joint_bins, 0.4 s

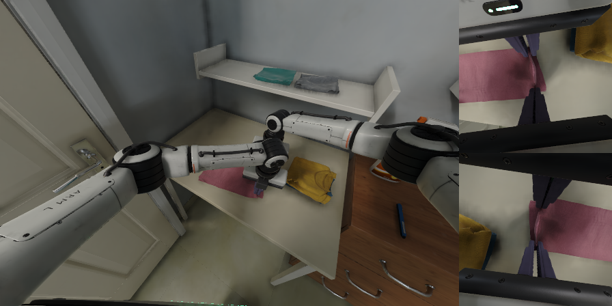R joints 83 18 -103 61 93 -71 -121, 569 -118 840, 0 5 -100, 28 96 5, 8. L joints 71 -5 -90 71 62 -84 62, 469 -90 842, 16 1 -99, -27 -96 -5, 2. Torso joints 405. Base. Head 3 46. Camera 151 4 1375, 70 3 -72, 5 -100 0

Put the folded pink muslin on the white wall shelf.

128 128 128 128 128 128 128 9 128 128 128 129 128 128 129 0 128 128 128 128 128 128
